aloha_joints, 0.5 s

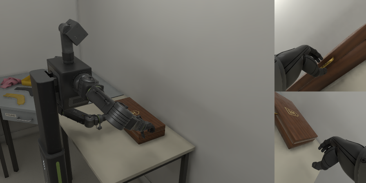R joints 78 93 -123 129 -9 -21 81, 380 -306 162, 23 8 -97, 90 36 24, 44, tips 12 11 105, 18 68 105, 3 68 105, -10 68 103, -23 69 92. L joints -14 20 -54 103 -94 -54 102, 369 42 84, 76 -3 -65, -65 2 -76, 27, tips 12 -20 104, 17 -59 105, 3 -59 105, -11 -60 102, -23 -61 92. Torso joints 841. Base. Camera -394 -1358 1048, 50 75 -42, 84 -55 2
[-0.243, 0.354, -0.935, 1.802, -1.638, -0.948, 1.776, 0.34, 0.012, -0.020, 0.104, 0.017, -0.059, 0.105, 0.003, -0.059, 0.105, -0.011, -0.060, 0.102, -0.023, -0.061, 0.092, 1.360, 1.621, -2.139, 2.258, -0.154, -0.363, 1.420, 0.54, 0.012, 0.011, 0.105, 0.018, 0.068, 0.105, 0.003, 0.068, 0.105, -0.010, 0.068, 0.103, -0.023, 0.069, 0.092, 0.841, 0.000, 0.000, 0.000]

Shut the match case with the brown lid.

[-0.267, 0.363, -0.940, 1.840, -1.641, -0.957, 1.755, 0.35, 0.013, -0.020, 0.104, 0.017, -0.060, 0.105, 0.003, -0.059, 0.105, -0.011, -0.059, 0.102, -0.023, -0.061, 0.092, 1.360, 1.621, -2.139, 2.259, -0.154, -0.363, 1.419, 0.54, 0.012, 0.012, 0.105, 0.018, 0.068, 0.105, 0.003, 0.067, 0.105, -0.010, 0.068, 0.103, -0.023, 0.069, 0.092, 0.841, 0.000, 0.000, 0.000]
